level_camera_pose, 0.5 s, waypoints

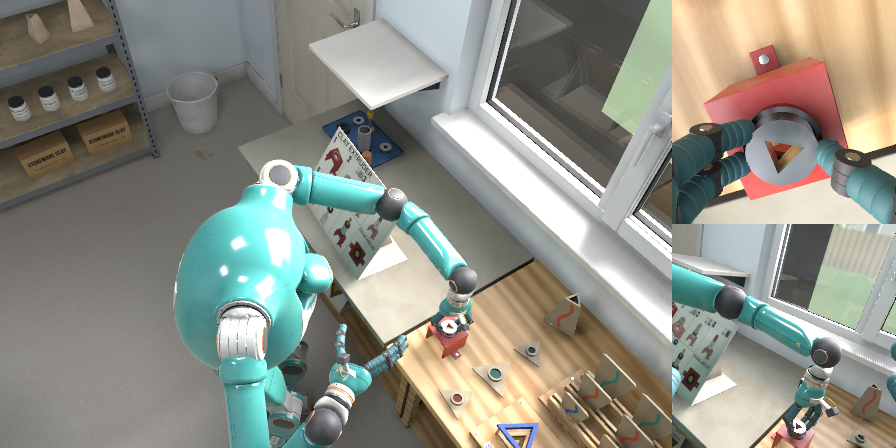R 89 1220 667, 44 7 89, 87 -29 -40, 126, tips 0 -75 146, 12 74 147, -12 74 147. L 342 1571 895, 0 100 0, -98 0 -17, 36, tips 0 27 146, 12 -25 146, -12 -27 146. Base. Camera 1665, 1 78 63, 100 -1 0
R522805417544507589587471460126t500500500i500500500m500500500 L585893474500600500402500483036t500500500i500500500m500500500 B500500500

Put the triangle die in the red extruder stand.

L585893474500600500401499483049t500507500i500493501m500495500
